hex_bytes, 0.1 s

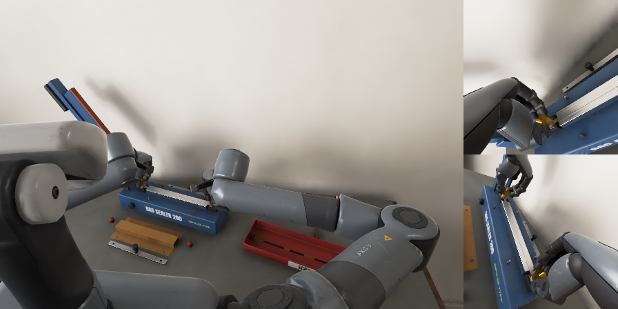R -66 565 628, -3 100 4, -35 -5 94, 15, tips 17 33 123, 25 63 125, 6 65 124, -13 40 63. L -299 565 724, -20 98 7, -19 3 -98, 15, tips 16 -32 122, 25 -64 124, 6 -63 123, -13 -40 61. Camera 673, -1 55 84, 100 2 0

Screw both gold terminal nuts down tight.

8128058018107F3A4AFF58008008008008008008008008008008007EC7FC7FB7FF87B82FA46FF37FF81280E7FF7EE8028007EC805800800800
